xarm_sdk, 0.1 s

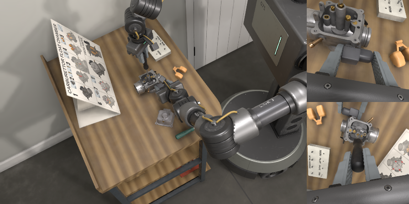R 575 -127 1007, 0 0 -100, 74 67 0, 19. L 525 -86 834, 17 -80 -57, -98 -22 0, 50. Base. Camera 623 654 1989, -3 -50 -86, -96 26 -12
right.set_servo_cartesian([575.1, -126.9, 1007.4, -179.9, 0.1, 132.4])
right.set_gripper_position(150)
left.set_servo_cartesian([525.2, -85.8, 833.6, 179.7, -55.1, -77.3])
left.set_gripper_position(389)
base.move(0.0, 0.0, 0.0)

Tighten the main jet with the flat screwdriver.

right.set_servo_cartesian([575.1, -127.0, 1006.8, -179.9, 0.1, 132.4])
right.set_gripper_position(0)
left.set_servo_cartesian([525.5, -85.8, 832.5, 179.7, -54.9, -77.3])
left.set_gripper_position(312)
